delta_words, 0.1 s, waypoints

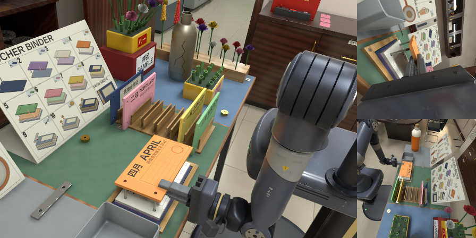R 28 541 482, -92 4 39, -3 -100 2, 7. Base. Camera 621, 7 58 81, 99 -11 0

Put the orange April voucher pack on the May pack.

R left 1 down 3 near 2 tipaway 0 close 7 B500500500
